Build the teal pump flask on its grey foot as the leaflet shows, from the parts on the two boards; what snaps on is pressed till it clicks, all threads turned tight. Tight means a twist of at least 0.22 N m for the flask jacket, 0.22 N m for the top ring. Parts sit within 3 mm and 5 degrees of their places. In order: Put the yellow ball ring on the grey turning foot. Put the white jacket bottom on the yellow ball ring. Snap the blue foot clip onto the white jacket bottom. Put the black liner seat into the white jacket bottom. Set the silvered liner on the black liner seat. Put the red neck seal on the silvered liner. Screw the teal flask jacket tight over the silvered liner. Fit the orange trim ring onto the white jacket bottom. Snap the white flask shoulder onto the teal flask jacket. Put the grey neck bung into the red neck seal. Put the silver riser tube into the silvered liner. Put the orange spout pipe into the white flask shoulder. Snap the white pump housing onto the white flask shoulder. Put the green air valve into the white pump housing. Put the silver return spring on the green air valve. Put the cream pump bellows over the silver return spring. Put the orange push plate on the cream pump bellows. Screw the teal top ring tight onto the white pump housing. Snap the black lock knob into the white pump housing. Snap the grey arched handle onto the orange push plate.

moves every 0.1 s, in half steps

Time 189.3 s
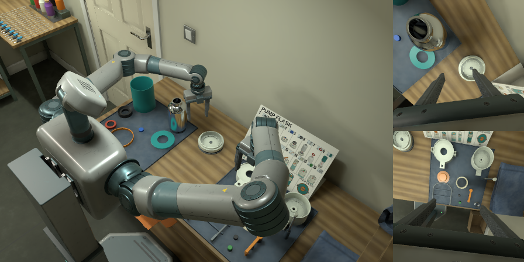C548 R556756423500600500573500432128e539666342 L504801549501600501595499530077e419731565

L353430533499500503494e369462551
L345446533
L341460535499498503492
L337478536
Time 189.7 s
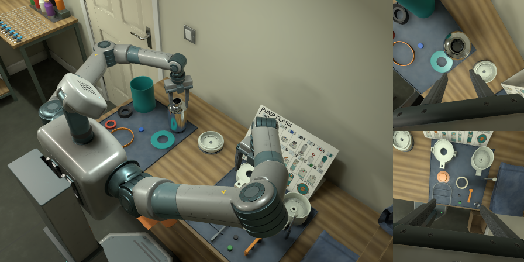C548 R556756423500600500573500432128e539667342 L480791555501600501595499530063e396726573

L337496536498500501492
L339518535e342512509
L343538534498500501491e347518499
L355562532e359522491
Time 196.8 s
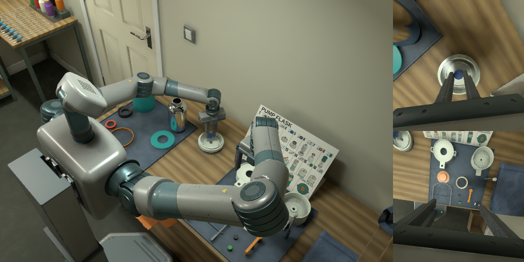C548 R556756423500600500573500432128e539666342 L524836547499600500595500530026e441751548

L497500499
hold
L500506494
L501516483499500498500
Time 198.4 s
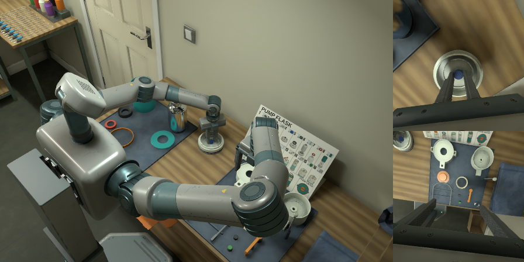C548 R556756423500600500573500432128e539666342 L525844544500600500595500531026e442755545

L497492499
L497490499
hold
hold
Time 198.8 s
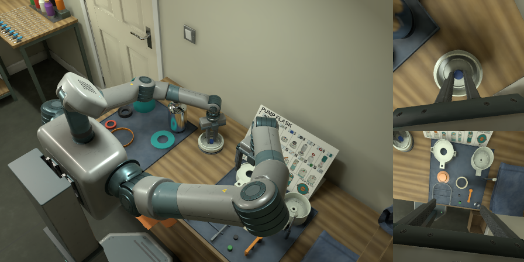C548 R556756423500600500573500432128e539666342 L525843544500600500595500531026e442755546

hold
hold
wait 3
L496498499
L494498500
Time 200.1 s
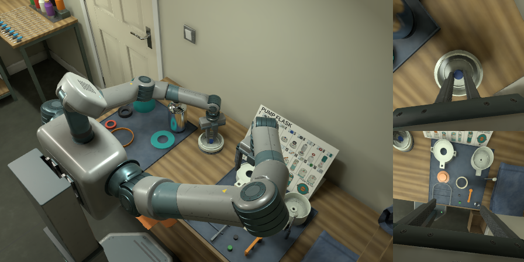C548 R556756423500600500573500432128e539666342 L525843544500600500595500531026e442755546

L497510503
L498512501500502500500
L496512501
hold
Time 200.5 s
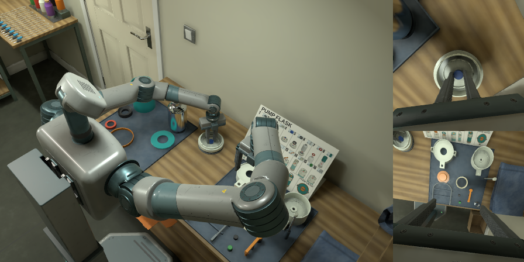C548 R556756422500600500573500432128e539666342 L525844544500600500595500530026e442755545

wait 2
L496498499
L496490499
L496488499
hold
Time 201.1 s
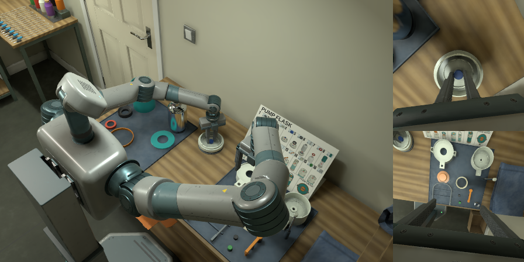C548 R556756423500600500573500432128e539666342 L525843544500600500595500530026e442755546

hold
hold
hold
hold
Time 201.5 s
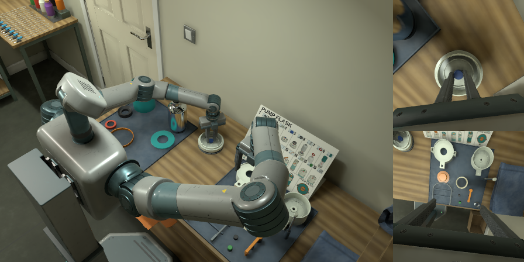C548 R556756423500600500573500432128e539666342 L525842544500600500595500530026e442755546

L500502500
L500506500500498500500
L500510500
L498512501
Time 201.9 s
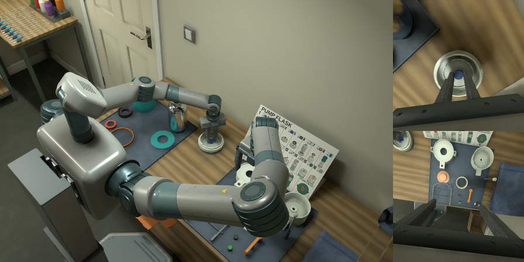C548 R556756423500600500573500432128e539666342 L525843544500600500595500531026e442755545

L498512501
hold
hold
L498506501
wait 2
L498502501
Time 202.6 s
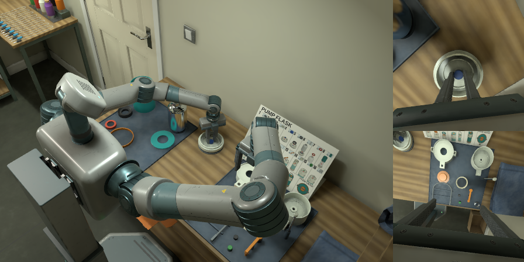C548 R556756423500600500573500432128e539666342 L525844544500600500595500531026e442756545

L498498501500500500516
L498496501
hold
hold
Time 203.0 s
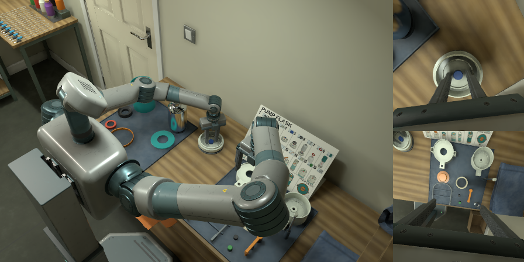C548 R556756423500600500573500432128e539666342 L525844544500600500595501531042e443756545

L497490499
L497474499
L496448499
L492410502e493448523
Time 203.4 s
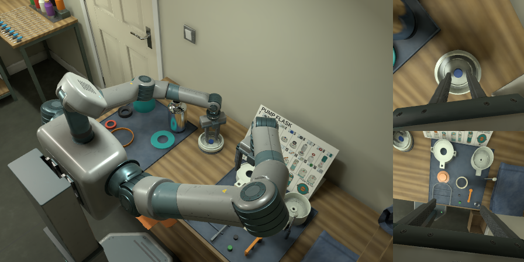C548 R556756423500600500573500432128e539666342 L525839544500600500595500531042e442754546

L485376505500502500500e485428534
L473354513500506500500e476414543
L457346517500510500500
L437350526498516501500
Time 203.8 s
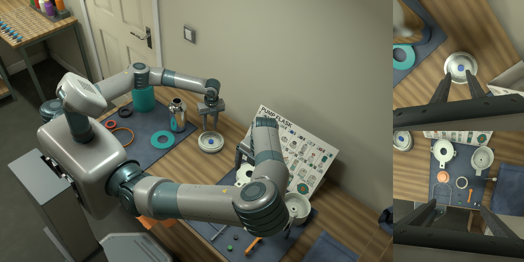C548 R556756423500600500573500432128e539666342 L522820546500600500596500528042e437741553

L422356533498522501500
L404368540498526501500
Re504500507 L391380546500530500500e403434557
L378394553501532502500e392440557
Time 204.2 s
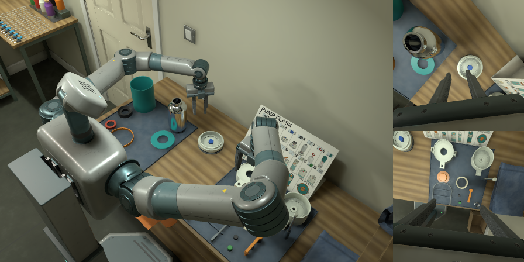C548 R556756423500600500573500432128e539666342 L507796553501600500599499513042e424730563

L369408557499536503507e382446551
L361422560499538503500
L356436563499540503508
L351450565499540503500
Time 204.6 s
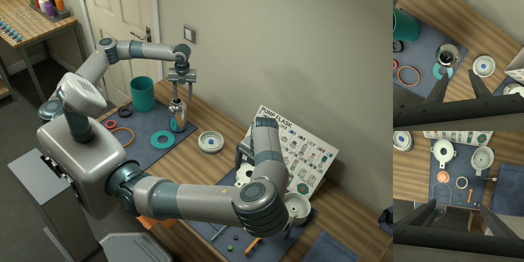C548 R556756423500600500573500432128e539666342 L485783563500600500600500492057e403722571

L347462566500540500509
L345476567500542500500
L343486568500542500509e355500512
L345500567499542503500e356502503
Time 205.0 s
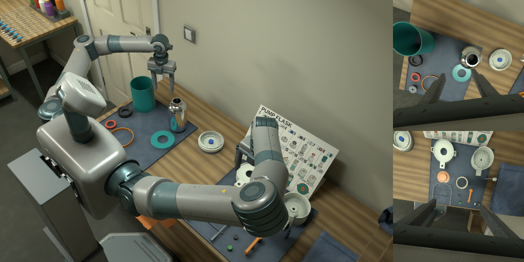C548 R556756423500600500573500432128e539666342 L461779574501600500595499469076e378721575

L345512567499542503509
L349526566501542502500
L351538565501542502514
L354552564501540502500
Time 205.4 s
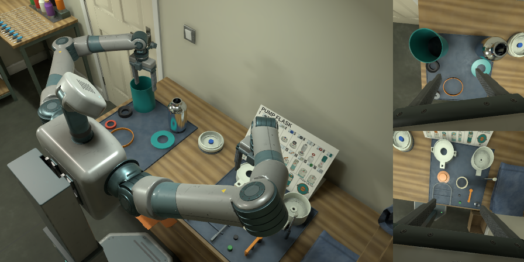C548 R556756423500600500573500432128e539666342 L439783583501600500587500450098e354723574

L360566560500538500500
L367582556500536500500
L378596553500534500500e408524468
L391612546501530502500e426524471
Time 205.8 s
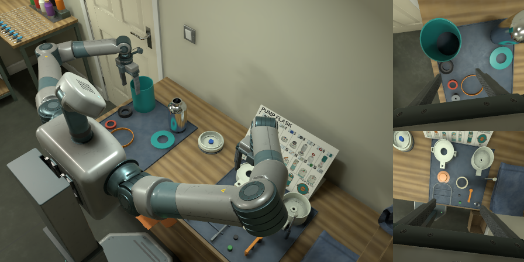C548 R556756423500600500573500432128e539666342 L415798594501600499573499432099e336728569

L406624542503526501500
L424638532503520501500
L441644525502516499500
L459638515502510499500
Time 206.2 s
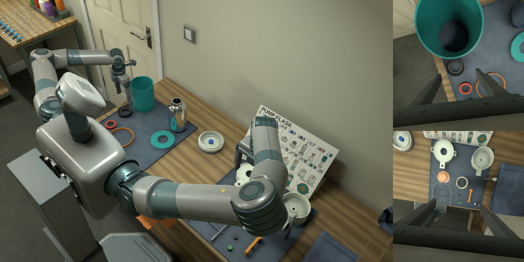C548 R556756423500600500573500432128e539666342 L404820599500600499565499424099e328733565

L473622508502506499500
L488582502502504499500
hold
hold
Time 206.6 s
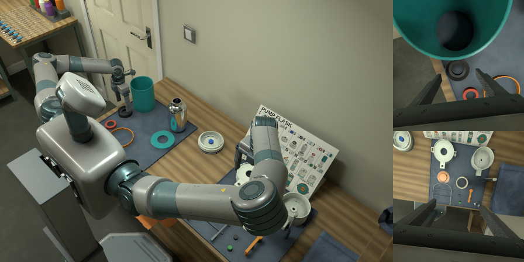C548 R556756423500600500573500432128e539666342 L401833600500600500563500422099e328738565

hold
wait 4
L501498497
hold
hold
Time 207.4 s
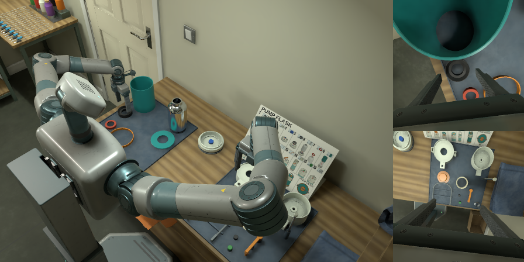C548 R556756423500600500573500432128e539666342 L401834600500600500563500422099e329738565

L500514500
L499530503
L497544503e521512508
L497548503
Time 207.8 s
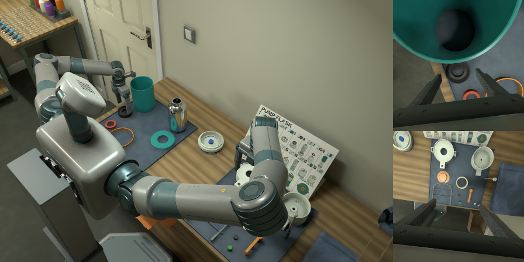C548 R556756423500600500573500432128e539666342 L401836600500600500563500422099e330740565

L498548501
L500544500
L499530498
L499516498500500500500
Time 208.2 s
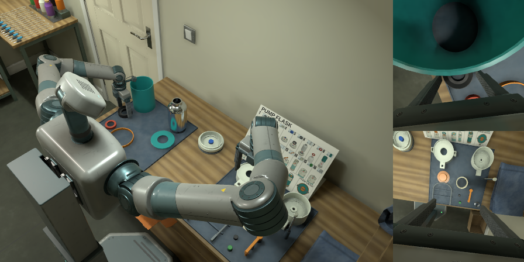C548 R556756423500600500573500432128e539666342 L401845601500600500563500422099e332742566

hold
L499500498
hold
L499498498500500500478
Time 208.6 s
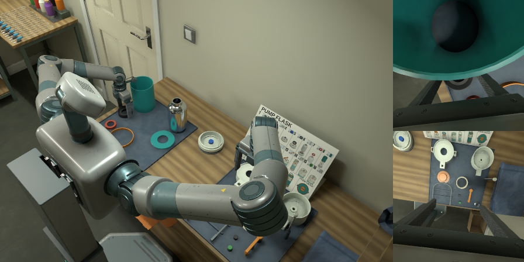C548 R556756423500600500573500432128e539666342 L401846601500600500563500422099e332742566

hold
hold
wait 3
L499474498500500500490
L499444498
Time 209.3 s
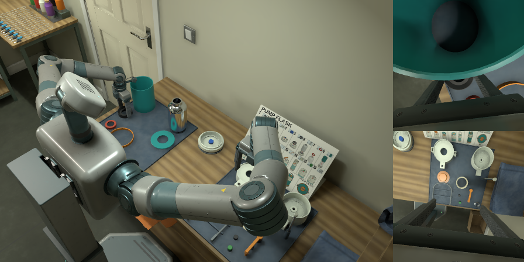C548 R556756423500600500573500432128e539666342 L401845601500600500563500422083e332742566

L500404500
L499374498
L499350498
L499336498
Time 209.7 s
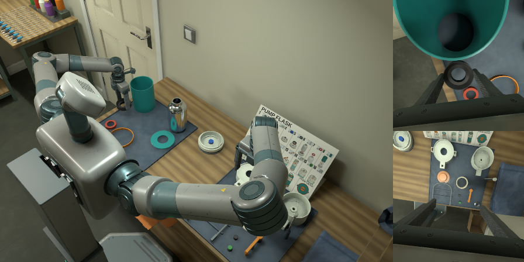C548 R556756423500600500573500432128e539666342 L401831601500600500563500422083e328736565

L499332498e484450497
L501334496e492448500
L519346488501496502500e511454507
L543360478501492502500
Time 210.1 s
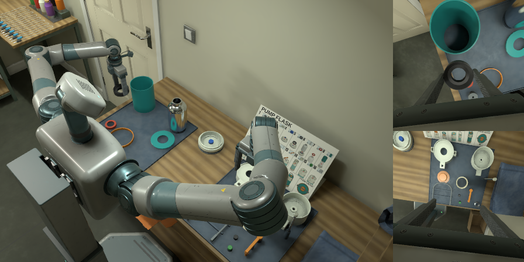C548 R556756423500600500573500432128e539666342 L402804601500600500563500422083e325728564

L579382463501486502500
L609402452498482501500
L631422443500478500500
L642438439500476500500
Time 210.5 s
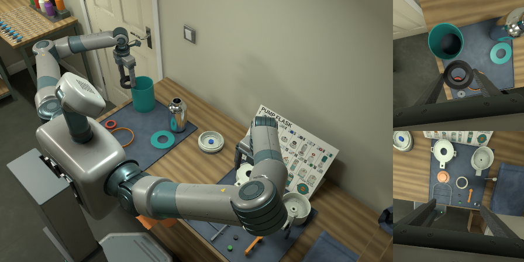C548 R556756423500600500573500432128e539666342 L417784594500600500570500429083e337724569

L647452435500476500500
L651462432500474500500e639478530
L653472432499474498500
L655482431499474498500
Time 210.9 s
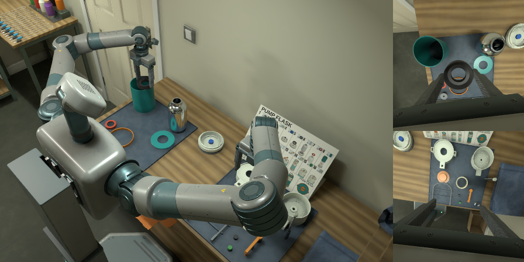C548 R556756423500600500573500432128e539667342 L439778585499600500578501438083e358721574

L655492433499474498500
L655500431499474498500
L653510432502474499500e654496490
L653518432502474499500
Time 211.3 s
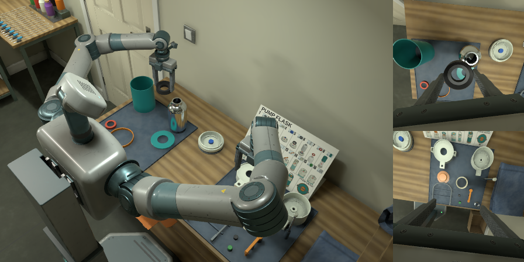C548 R556756423500600500573500432128e539667342 L464777575499600500587500450083e383720575

L651528434501474497500
L649536435501474497500
L646550438501476497500
L640564440499476498500
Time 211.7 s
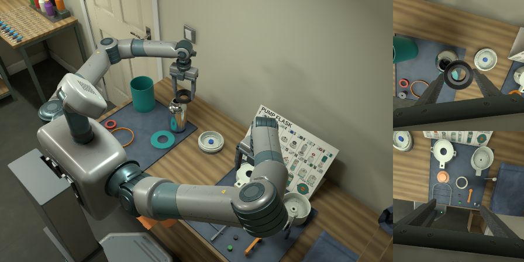C548 R556756423500600500573500432128e539667342 L492783563499600500594501465083e408722570

L633580442499478498500e635540441
Re504494507 L624594447501478497500
L610610451501480497500
L596628458501482497500e603570433
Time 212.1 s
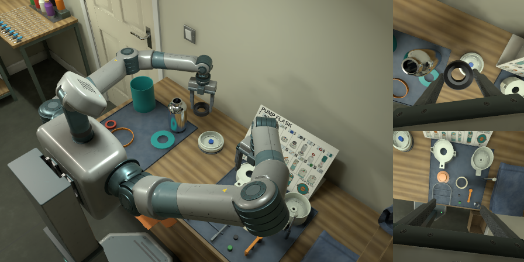C548 R556756423500600500573500432128e539666342 L511795555499600500597501476083e429730560

L576640468501486497500
L557648476501490497500
L535642485501494497500
L519626492
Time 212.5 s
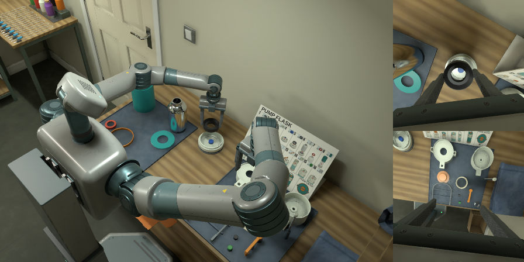C548 R556756423500600500573500432128e539666342 L525820549499600499599501484083e440742551

L508584498
L500546500
hold
hold
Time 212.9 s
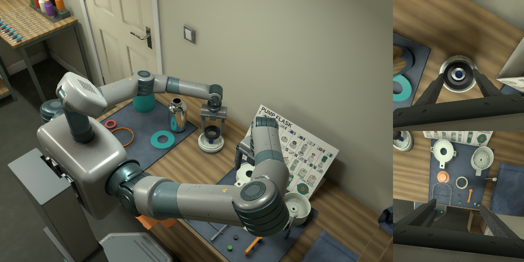C548 R556756423500600500573500432128e539666342 L526831549500600500599500485083e442748548

hold
hold
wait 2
L494496502
hold
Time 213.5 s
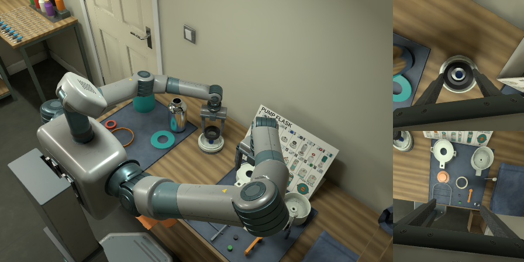C548 R556756423500600500573500432128e539666342 L526832549500600500599500484083e442749548

hold
hold
hold
L493510485
L492522473500498500500
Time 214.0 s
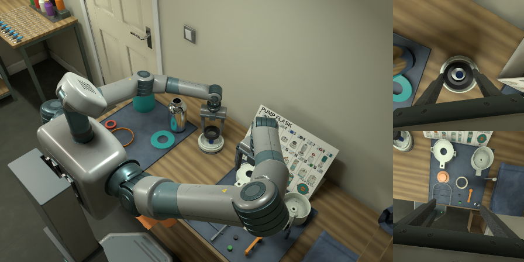C548 R556756423500600500573500432128e539666342 L526832549500600500599500485083e442749548

L491530469
L492528475e506512492
L495526485e505512490
L496524493
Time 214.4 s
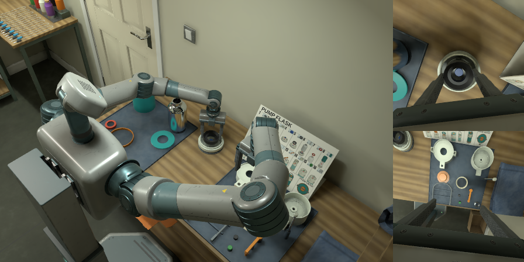C548 R556756423500600500573500432128e539666342 L525837545499600500599501485083e441751547

L497522497499500498500
L496522499
L496520499
L496520501
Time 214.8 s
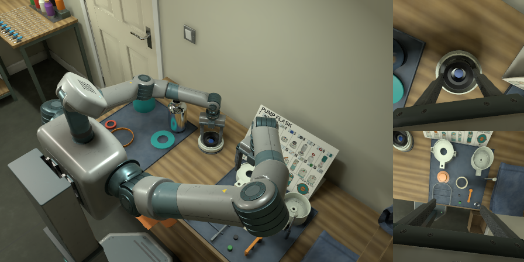C548 R556756423500600500573500432128e539666342 L525841545500600500599500485083e441754547

L497514499
hold
hold
hold
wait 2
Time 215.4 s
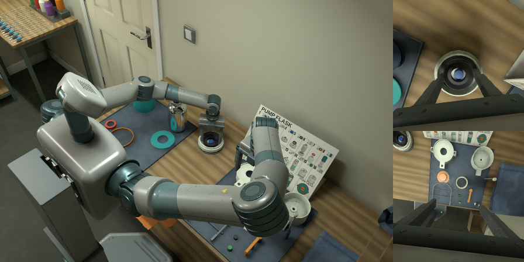C548 R556756423500600500573500432128e539666342 L525843544500600500599500485083e441755546

L498500501500500500510
L498500501500500500505
hold
hold
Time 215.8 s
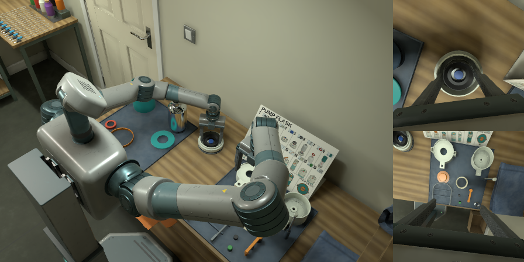C548 R556756423500600500573500432128e539666342 L525843545500600500599500485088e442755546

L496484499
L496462499
L496428501
L494392502e496442522
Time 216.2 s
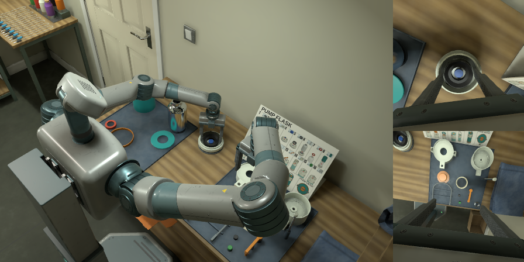C548 R556756423500600500573500432128e539666342 L525838545500600500599500485088e441753547

L487364506e489424531
L476348512e480412538
L461344523
L443348532500502500500
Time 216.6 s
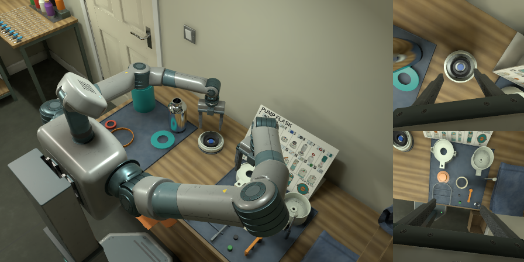C548 R556756423500600500573500432128e539666342 L522816546501600500599499485088e437739554

L424360545
L405376557501504502500
L389396568499504503496e405442557
L377416576499504503500
